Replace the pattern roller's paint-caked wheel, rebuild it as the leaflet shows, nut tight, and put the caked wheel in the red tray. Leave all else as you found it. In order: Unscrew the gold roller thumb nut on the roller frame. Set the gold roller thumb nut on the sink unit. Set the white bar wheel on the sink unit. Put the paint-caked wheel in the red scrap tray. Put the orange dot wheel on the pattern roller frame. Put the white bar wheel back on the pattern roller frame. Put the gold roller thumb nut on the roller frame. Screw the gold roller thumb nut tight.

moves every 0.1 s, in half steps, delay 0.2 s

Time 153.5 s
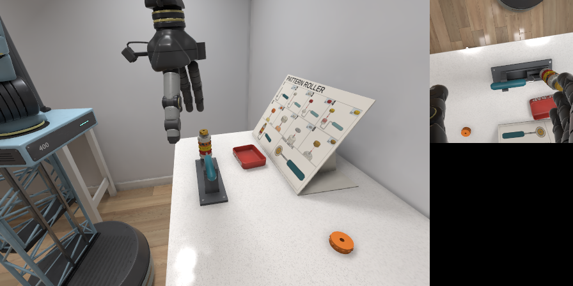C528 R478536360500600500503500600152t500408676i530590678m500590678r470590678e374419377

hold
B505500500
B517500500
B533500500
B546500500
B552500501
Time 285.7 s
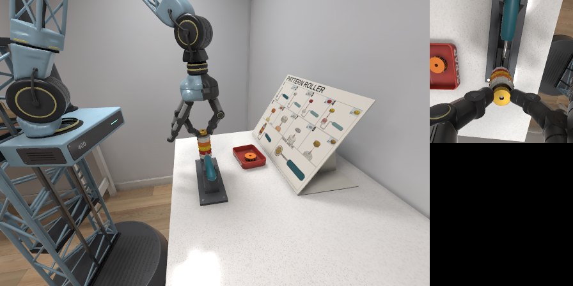C528 R485562398500600500403500478020t500478675i530606672m500521678r470595676e402415420

R497500500500520500500
R498500499500514500500
R500498500500510500500
R500498500500510500500
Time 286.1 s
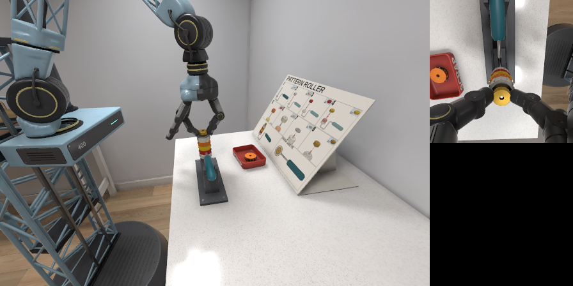C528 R484562398500600500400500493020t500478675i530606672m500521678r470595676e403415421

R498498499500510500500
R500500500500500500500
R500500500
hold
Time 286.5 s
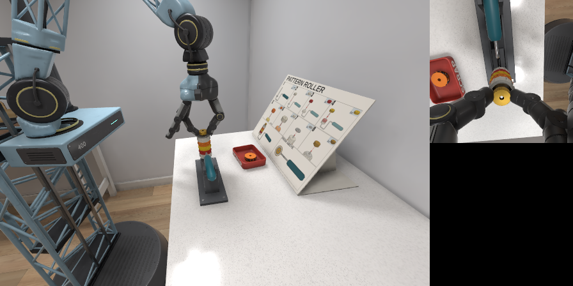C528 R485562398499600500400499499020t500478675i530606672m500521678r470595676e403415422

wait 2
R500500500500500500500t500524489m500462480
R500498500500498500500t500511496i500501500m500482493
Rt500499500m500499500
Rm500501500
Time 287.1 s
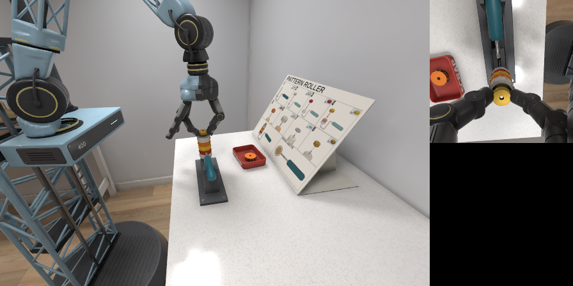C528 R485562398499600500400499497020t500478675i530606672m500521678r470595676e403416422

Ri500500501
R500498500t500500499i500498502m500500499
R498480499t500499500i500499501m500501500
R498456499500494500500t500495500i500504497m500505500r500505497
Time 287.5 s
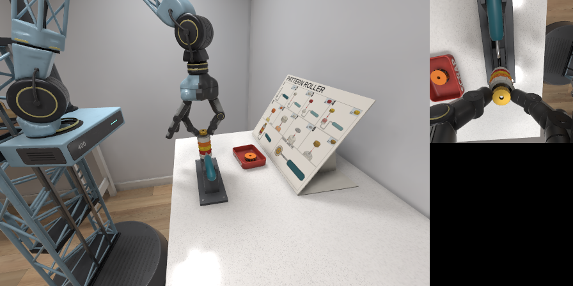C528 R485562398499600500400499496025t500475676i530607671m500523678r470595676e403415422

R494428501500472500500t500489500i500512491m500510500r500516491
R489410501500450500500t500488500i500511492m500511500r500517491
R479402501500438500500t500488500i500517487m500511500r500516490
R470404501502438501500r500514490
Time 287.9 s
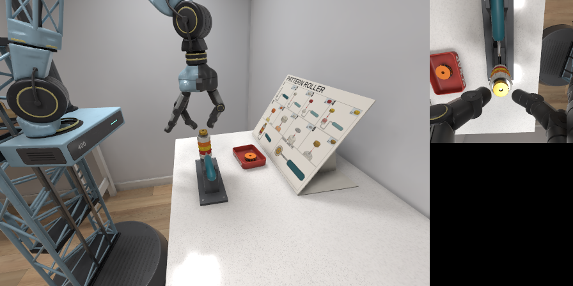C528 R484554398500600500401500487033t500471676i530606671m500528678r470600674e396413419

R470424501502450501500i500510492r500512490
R476450501500464500500i500505496r500509493
R487476503499480502500i500503497r500505496
R496492502
